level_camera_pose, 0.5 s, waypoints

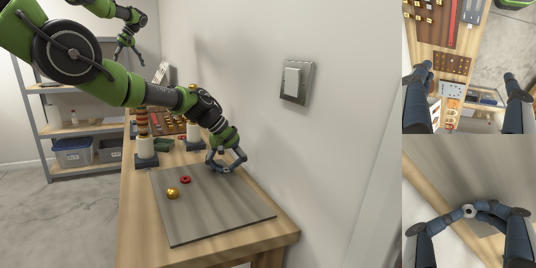R 79 371 630, 9 99 4, -99 9 12, 17, tips 0 -17 131, 12 15 132, -12 18 133. L -387 86 1259, 0 100 0, -92 0 -40, 126, tips 0 75 145, 12 -74 147, -12 -74 147. Base. Camera 383, 0 36 93, 100 0 0
R520593407509599504401509512017t500500500i500500500m500500500 L403521565500600500408500460126t500500500i500500500m500500500 B500500500

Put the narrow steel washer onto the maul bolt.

R518588408509600504401508512002t500507495i500495497m500493496 L403522565500600500408500460126
